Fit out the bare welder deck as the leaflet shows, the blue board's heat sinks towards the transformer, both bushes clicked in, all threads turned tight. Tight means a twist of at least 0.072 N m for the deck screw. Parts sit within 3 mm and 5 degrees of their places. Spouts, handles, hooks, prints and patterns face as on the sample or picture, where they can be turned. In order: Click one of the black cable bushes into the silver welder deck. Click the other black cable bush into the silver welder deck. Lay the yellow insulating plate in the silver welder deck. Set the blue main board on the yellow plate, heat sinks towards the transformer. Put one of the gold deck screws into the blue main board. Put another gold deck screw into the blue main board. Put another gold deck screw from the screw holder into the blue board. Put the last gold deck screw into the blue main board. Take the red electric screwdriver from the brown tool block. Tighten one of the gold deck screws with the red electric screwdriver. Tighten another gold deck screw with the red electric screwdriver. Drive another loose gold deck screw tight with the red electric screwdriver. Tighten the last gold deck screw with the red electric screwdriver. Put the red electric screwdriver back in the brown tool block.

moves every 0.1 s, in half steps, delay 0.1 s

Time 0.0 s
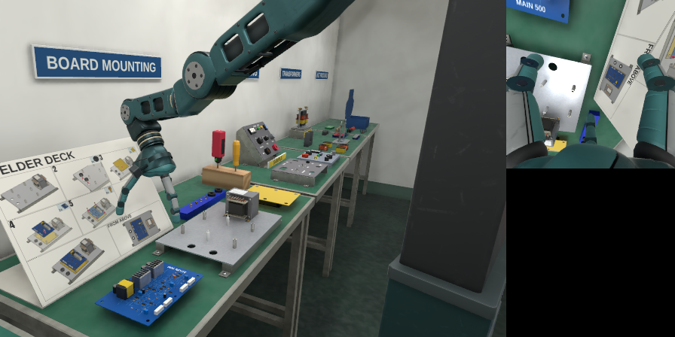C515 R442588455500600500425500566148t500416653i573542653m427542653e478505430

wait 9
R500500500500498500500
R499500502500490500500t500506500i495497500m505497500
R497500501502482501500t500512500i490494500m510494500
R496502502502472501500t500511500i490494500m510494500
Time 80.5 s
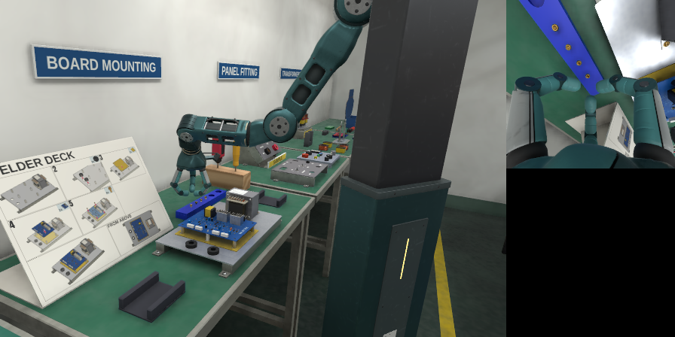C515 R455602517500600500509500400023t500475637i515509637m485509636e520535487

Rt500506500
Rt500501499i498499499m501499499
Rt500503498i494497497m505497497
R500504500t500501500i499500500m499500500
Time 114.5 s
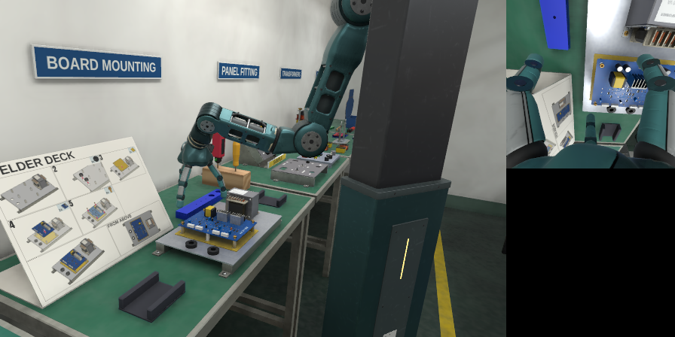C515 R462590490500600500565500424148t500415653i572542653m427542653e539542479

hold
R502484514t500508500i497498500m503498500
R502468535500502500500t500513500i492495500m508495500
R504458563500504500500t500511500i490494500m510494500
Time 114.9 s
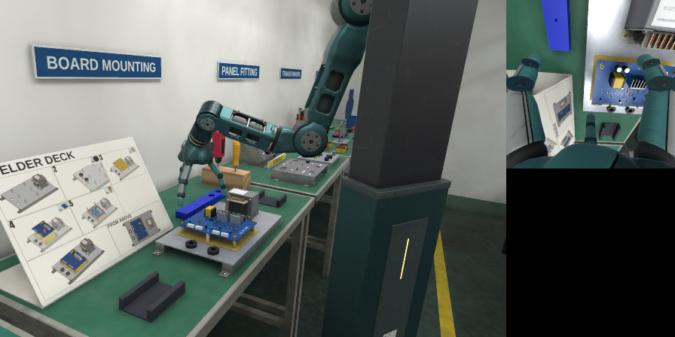C515 R462588492500600500564500424145t500420653i570541653m429541653e539542479

R505454588500506500500t500508500i490494500m509495500
R507452602500508500500t500505500i490494500m509495500
R506454605500506500500t500505500i490494500m509495500
R506456605502506499500t500505500i490494500m509495500
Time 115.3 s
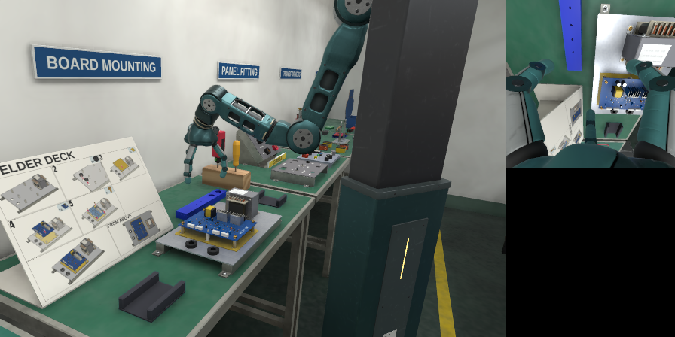C515 R463578511500600500561500421117t500432653i557533653m442534653e536541483

R506456607502508499500t500506500i490494500m509495500
R506456607500508500500t500507500i490494500m509495500
R506458607500506500500t500508500i490494500m510494500
R506458607502506499500t500508500i491495500m510494500
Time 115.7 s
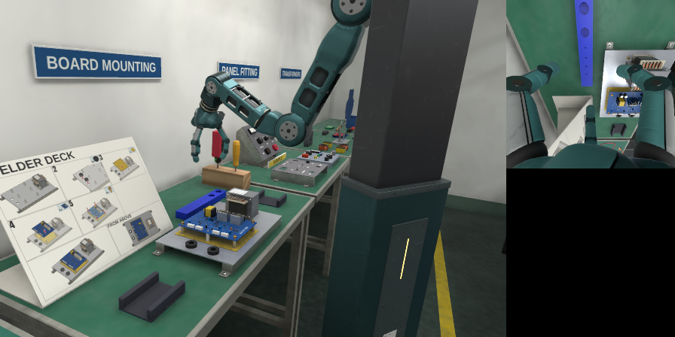C515 R465569534500600499557500418094t500440653i545526653m453527653e530539492

R504458607502508499500t500509500i496497500m508495500
R506460607500508500500t500508500i497498500
R506462607500506500500t500509500
R506462607502506499500t500502499i495497499m504498499
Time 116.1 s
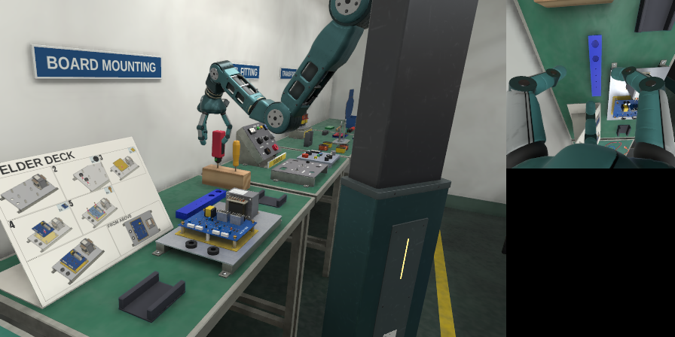C515 R466560557500600499552499415075t500451653i538522653m462522653e523532505

R507464608502508499500t500502499i494497499m506497499
R506468611502508501500t500504500i501500500m500500499
R506472611501506502500t500505500i498499500m503499500
R506482607500506500500t500503500i503502500m497502500
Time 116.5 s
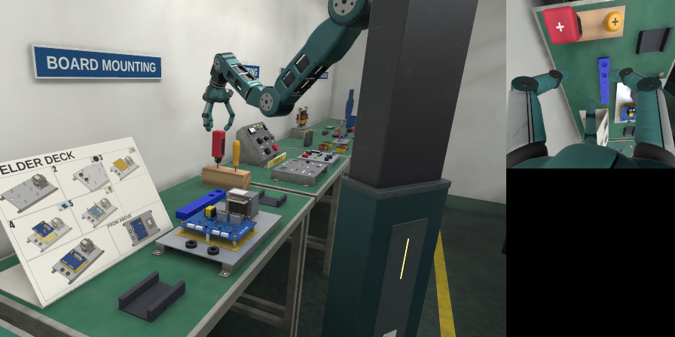C515 R467553580500600500548500412067t500456652i535520652m465520652e518523520

R506492598502506499500i502501500
R504510570502506501500
R502522541
R501520516
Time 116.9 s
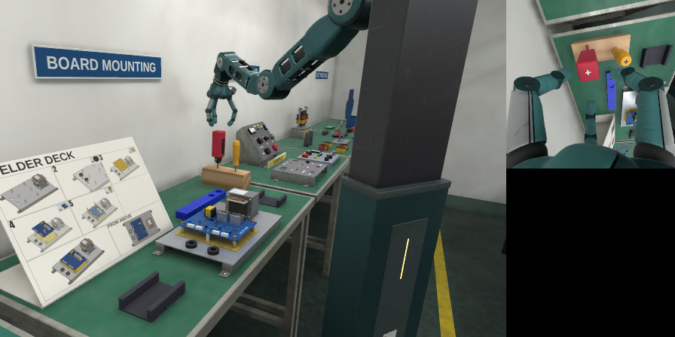C515 R468553598500600499544499410068t500457652i537521652m463521652e516511532

hold
hold
hold
R500522500
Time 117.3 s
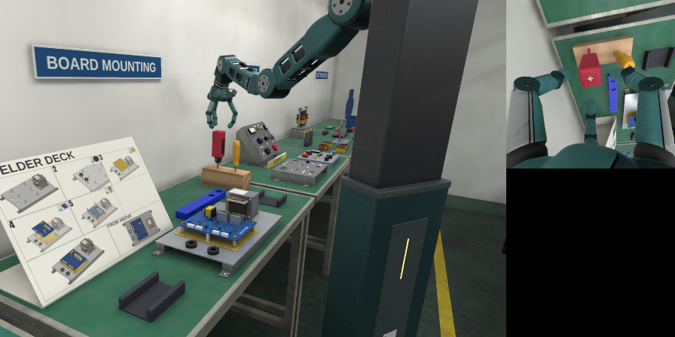C515 R468555599500600500544500410069t500457652i537521652m463521652e517510533

R501548502
R501578502
R500596500
R499600498
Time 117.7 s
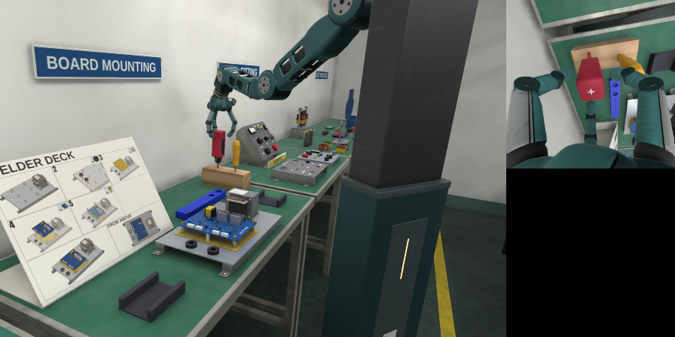C515 R468567600500600500544500410069t500457652i537521652m463521652e517511533

R498588501
R500562500
R500538500
R500518500
